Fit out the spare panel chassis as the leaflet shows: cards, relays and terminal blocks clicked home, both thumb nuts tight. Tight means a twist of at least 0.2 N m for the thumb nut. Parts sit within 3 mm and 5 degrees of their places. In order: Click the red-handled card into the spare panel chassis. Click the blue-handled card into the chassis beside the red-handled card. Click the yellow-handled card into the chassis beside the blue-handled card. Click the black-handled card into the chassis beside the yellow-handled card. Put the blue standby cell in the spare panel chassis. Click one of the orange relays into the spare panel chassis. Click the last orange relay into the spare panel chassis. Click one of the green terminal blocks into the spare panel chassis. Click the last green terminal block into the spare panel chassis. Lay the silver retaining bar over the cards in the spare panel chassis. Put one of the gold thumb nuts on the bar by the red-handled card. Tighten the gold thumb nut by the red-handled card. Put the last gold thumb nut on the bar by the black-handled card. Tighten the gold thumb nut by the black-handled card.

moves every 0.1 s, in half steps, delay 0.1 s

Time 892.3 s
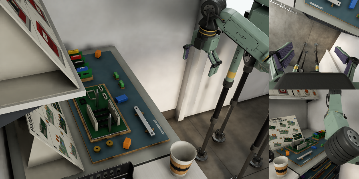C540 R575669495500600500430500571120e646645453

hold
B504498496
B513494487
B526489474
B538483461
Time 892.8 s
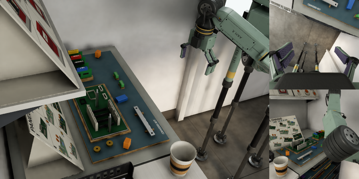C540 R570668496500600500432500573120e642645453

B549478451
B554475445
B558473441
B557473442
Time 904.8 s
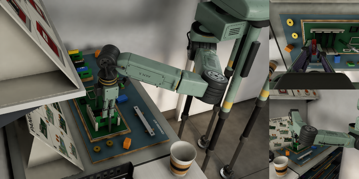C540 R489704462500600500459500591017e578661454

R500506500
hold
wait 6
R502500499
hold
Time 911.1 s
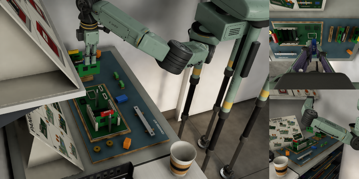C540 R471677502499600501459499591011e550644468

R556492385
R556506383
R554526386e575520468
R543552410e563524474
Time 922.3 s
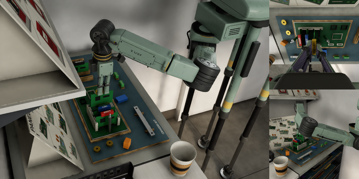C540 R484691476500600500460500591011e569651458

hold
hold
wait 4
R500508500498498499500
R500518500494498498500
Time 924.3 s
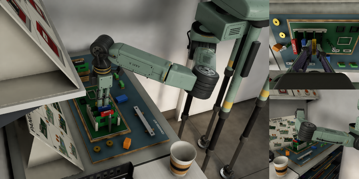C540 R483705476501600497459503591011e569658456

R501506498
R500496500
R500494500
hold
hold
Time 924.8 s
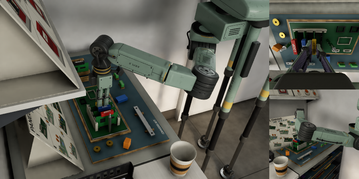C540 R483705476501600498459503591011e570658456

R500498500500498500515
R500500500500498500508
hold
hold
hold
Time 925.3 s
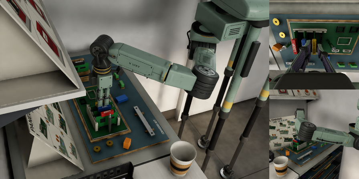C540 R483705476501600498458503591019e569658456

hold
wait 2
R500482500
R499464502
R495448509
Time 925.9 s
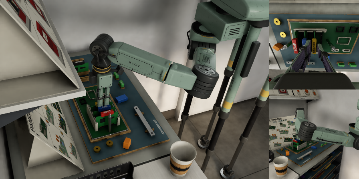C540 R483702476501600497458503591019e569657456

R487442524500500500513
R473450553
R461464583
R453486599
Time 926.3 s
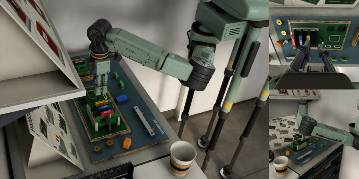C540 R478691486501600497458503591031e561650460

R449502604502502501500
R449514604
R450520602502500501500
R449522606
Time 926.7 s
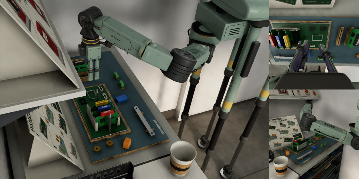C540 R469692506501600498459502591032e550649466

R452522603502500501500
R450522602503500503500
R450524602
R453522597
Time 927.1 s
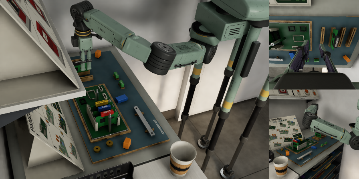C540 R459697528501600499458501591032e534650476

R459518584
R468512564
R477510546
R489506524
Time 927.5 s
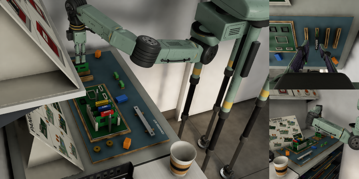C540 R451701544501600499458501591032e521651487

hold
hold
hold
hold
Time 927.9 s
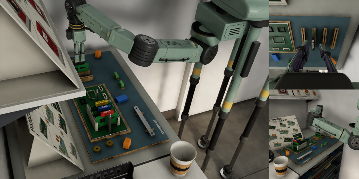C540 R450701546500600500458500591032e520652489

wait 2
R503514497502500501500
R503528495e507504489
R503534495e505508491
R502528499
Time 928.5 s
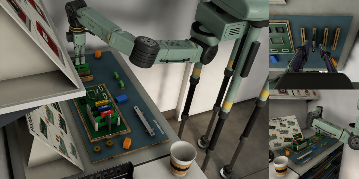C540 R451705545500600500458500591032e520653488

R500518500
hold
R500500500
R500498500500500500468
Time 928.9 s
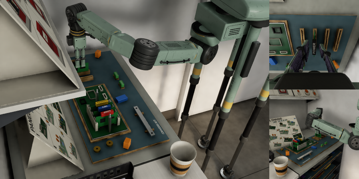C540 R451708545500600500458500591032e520654487

hold
R500500500
hold
hold
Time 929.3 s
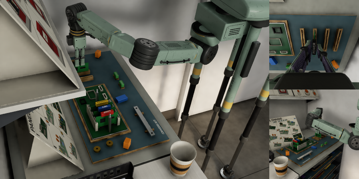C540 R451708545500600500458500591012e520654487

hold
hold
hold
R500478500
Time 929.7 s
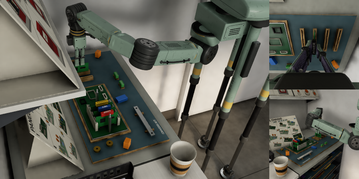C540 R451708545500600500458500591011e520654487

R502454499
R505436491
R510434480
R521434454
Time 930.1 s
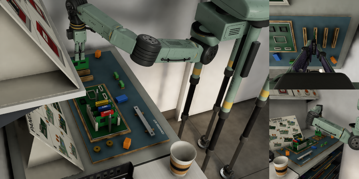C540 R451698544500600500458500591011e521651488

R534436426
R543444408
R547454401
R547460401
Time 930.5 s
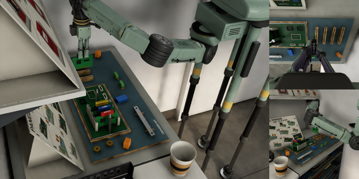C540 R459685528499600501458499591011e531645480

R547462401
R548460399
R548460399
R548460397
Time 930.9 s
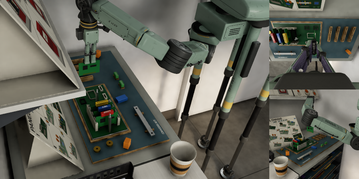C540 R469677507499600501458499591011e545643471

R547470401
R543502408
R535540423
R522572450498502499500e538534473
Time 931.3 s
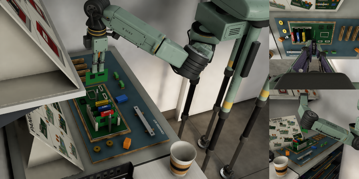C540 R478674487499600501458499591011e558644464

R510586480
R501576496
R499554502
R500526500
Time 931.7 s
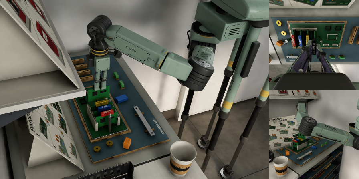C540 R480691482500600500459500591011e564653459

R500508500
hold
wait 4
R502508501497498497500
R501518502493498496500
